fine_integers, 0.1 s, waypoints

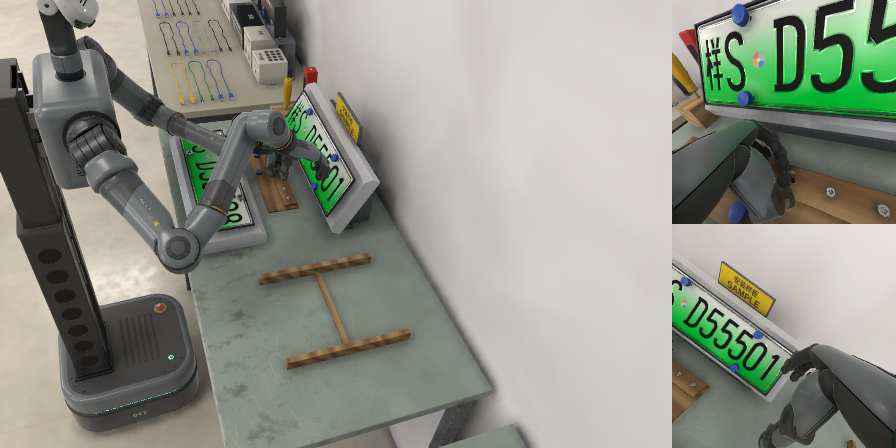R 560 -250 266, 1 9 -100, 100 1 1, 80, tips 17 -2 124, 28 95 125, 6 95 125, -17 95 121. L 597 38 28, 17 -34 -92, -79 -61 8, 0, tips 17 -33 107, 25 -54 109, 6 -44 68, -13 -41 61. Base. Camera 129 -1348 1209, 33 65 -69, 92 -37 9
56023,-25014,26637,-21625,-21942,-1079,8015,1683,-151,12403,2802,9530,12457,560,9498,12464,-1694,9539,12117,59676,3766,2845,25846,-12366,4507,0,1715,-3335,10732,2458,-5424,10925,560,-4401,6796,-1330,-4103,6080,0,0,0

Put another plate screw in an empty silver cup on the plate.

56021,-24978,26617,-21586,-21897,-1027,8063,1681,-161,12363,2790,9511,12485,560,9509,12464,-1647,9526,12117,56901,3841,7706,25845,-12367,4508,128,1753,-3519,10679,2461,-5224,10821,560,-4402,6785,-1312,-4003,6200,20,0,-3
